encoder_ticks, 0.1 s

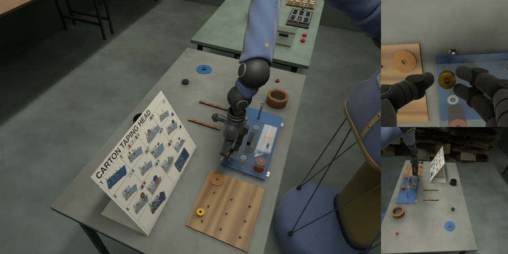R joints 120 4 -125 109 -51 19 -53, 656 104 100, 0 0 -100, -44 -90 0, 30, tips 0 -27 177, 15 26 178, -15 25 178. Torso joints 648. Base. Camera 760 756 903, 5 -69 -73, -100 -8 0
3415,2097,628,3285,1468,2263,1450,30,0,-27,177,15,26,178,-15,25,178,648,0,0,2048

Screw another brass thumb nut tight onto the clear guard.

3442,2081,597,3290,1511,2276,1187,30,0,-26,176,15,25,177,-15,25,178,646,0,0,2048
